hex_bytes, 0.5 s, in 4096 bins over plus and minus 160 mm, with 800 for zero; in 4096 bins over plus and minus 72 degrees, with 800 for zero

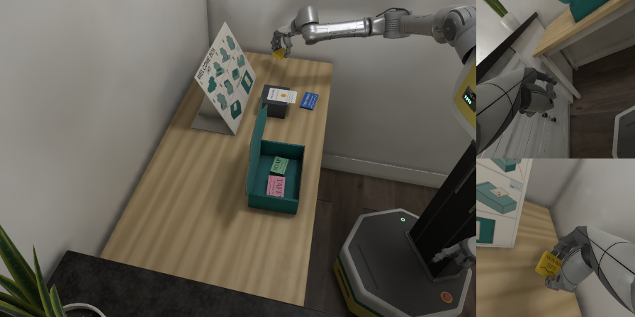R 193 917 1443, -1 100 1, -64 -2 76, 43, tips 13 19 134, 25 79 136, 6 79 136, -11 80 131. L 650 1005 480, -8 100 -3, 98 9 18, 0, tips 27 -85 102, 31 -119 131, 5 -44 69, -11 -40 63. Base. Camera 1806, 0 75 66, 100 0 0

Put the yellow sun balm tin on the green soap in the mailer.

C872B27687FF7FF6B9B8D800800800800800800800800800800800800800800800800800800FFF800800800800800800800800800800800800800800800
